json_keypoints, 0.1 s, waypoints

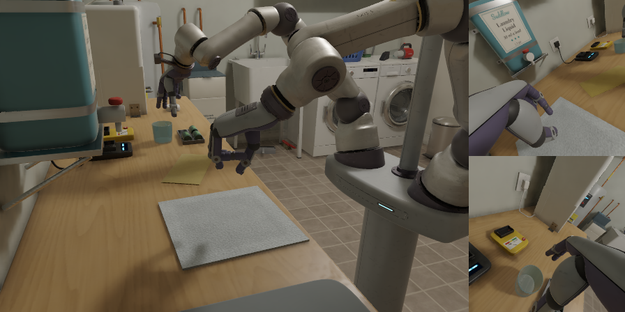R 593 -428 110, 13 1 -99, 2 -100 -1, 106, tips 16 -12 136, 28 115 137, 5 116 138, -11 31 88. L 623 100 119, 3 -21 -98, -88 46 -13, 6, tips 17 -31 137, 24 -71 138, 6 -36 99, -11 -31 88. Camera 904 692 398, -41 -83 -37, -90 44 0
{"right": {"points": [577.7, -429.5, 228.9, 591.6, -365.5, 110.3, 594.4, -491.1, 109.4], "thumb": [16.1, -12.5, 135.6], "index": [28.4, 114.9, 137.3], "middle": [5.5, 115.5, 138.2], "ring": [-10.9, 30.5, 87.8]}, "left": {"points": [619.5, 125.1, 236.4, 611.8, 106.0, 117.5, 634.7, 94.1, 120.8], "thumb": [16.7, -31.4, 137.1], "index": [24.3, -71.5, 138.4], "middle": [5.5, -36.2, 98.8], "ring": [-10.9, -30.9, 88.3]}}

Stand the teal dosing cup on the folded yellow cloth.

{"right": {"points": [589.3, -431.9, 203.8, 603.1, -375.9, 85.0, 605.9, -486.0, 84.5], "thumb": [16.1, -0.3, 136.7], "index": [27.4, 103.5, 137.4], "middle": [5.5, 104.1, 137.2], "ring": [-10.9, 30.6, 87.9]}, "left": {"points": [620.5, 124.7, 236.6, 612.0, 105.9, 117.7, 634.6, 94.2, 120.6], "thumb": [17.0, -31.8, 136.4], "index": [24.1, -71.8, 137.6], "middle": [5.5, -36.9, 98.1], "ring": [-10.9, -31.1, 87.8]}}
